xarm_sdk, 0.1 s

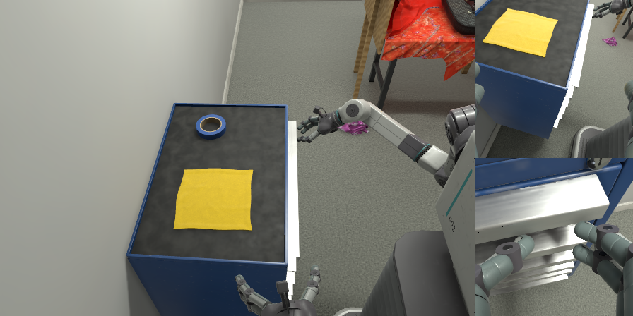R 381 -639 909, 75 -14 -65, -18 -98 0, 35, tips 0 -27 146, 12 26 147, -12 25 146. L 468 95 1227, 18 -85 -50, -97 -23 6, 126, tips 0 75 145, 12 -74 147, -12 -74 147. Camera 481 412 1935, 10 -66 -74, -99 -9 -5
right.set_servo_cartesian([381.0, -639.0, 908.5, 179.9, -49.8, -10.1])
right.set_gripper_position(237)
right.move_thumb(0.0, -26.6, 145.5)
right.move_index(11.5, 26.3, 146.8)
right.move_middle(-11.5, 24.9, 146.2)
left.set_servo_cartesian([467.9, 95.2, 1227.3, 173.3, -59.9, -70.6])
left.set_gripper_position(850)
left.move_thumb(0.0, 75.1, 145.4)
left.move_index(11.5, -74.0, 146.6)
left.move_middle(-11.5, -74.0, 146.6)

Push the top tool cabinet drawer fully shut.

right.set_servo_cartesian([383.8, -638.9, 908.1, 180.0, -49.8, -10.1])
right.set_gripper_position(241)
right.move_thumb(0.0, -26.3, 144.9)
right.move_index(11.5, 25.3, 146.8)
right.move_middle(-11.5, 25.2, 146.0)
left.set_servo_cartesian([468.5, 95.1, 1227.0, 173.4, -60.0, -70.7])
